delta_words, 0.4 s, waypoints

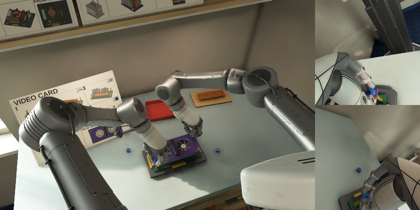R 117 829 642, 0 100 0, 82 0 -57, 8, tips 17 40 133, 25 63 134, 6 64 134, -11 44 68. L -32 829 510, 0 100 0, -82 0 58, 12, tips 16 -36 135, 26 -65 136, 7 -64 136, -11 -44 71. Base. Camera 1734, -2 72 70, 100 3 0

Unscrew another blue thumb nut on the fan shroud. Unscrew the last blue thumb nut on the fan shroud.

R left 1 near 3 ccw 51 close 8t501519492i499491497m500491496r500501495 L left 1 near 3 ccw 52 close 12t501488496i499506498m500505497r500500496 B500500500
